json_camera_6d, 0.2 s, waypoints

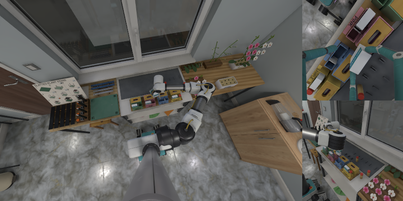R 59 -58 1102, -1 37 93, -36 -87 34, 76, tips 0 -50 199, 36 20 200, -36 21 200. Base. Camera 1930, 0 -36 -93
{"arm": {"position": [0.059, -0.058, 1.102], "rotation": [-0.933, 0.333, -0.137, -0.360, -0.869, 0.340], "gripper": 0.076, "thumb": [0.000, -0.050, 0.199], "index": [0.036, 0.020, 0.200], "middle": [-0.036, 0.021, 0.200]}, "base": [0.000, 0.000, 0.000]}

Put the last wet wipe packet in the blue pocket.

{"arm": {"position": [0.117, -0.030, 1.097], "rotation": [-0.970, 0.225, -0.091, -0.243, -0.899, 0.364], "gripper": 0.060, "thumb": [0.000, -0.050, 0.199], "index": [0.027, 0.019, 0.199], "middle": [-0.027, 0.020, 0.199]}, "base": [0.000, 0.000, 0.000]}
